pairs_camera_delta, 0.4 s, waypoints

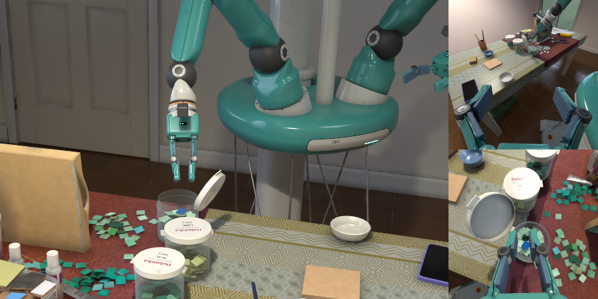R -89 55 1625, 4 96 -27, -99 2 -11, 19. L 489 -165 1844, -80 47 -39, -54 -28 79, 96. Camera 1573, 3 -93 -38

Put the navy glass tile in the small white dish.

R: position x=-13 y=+0 z=+9 rotation rx=+1.6 ry=+3.3 rz=+2.0 grip=+8 | L: position x=+0 y=+0 z=+0
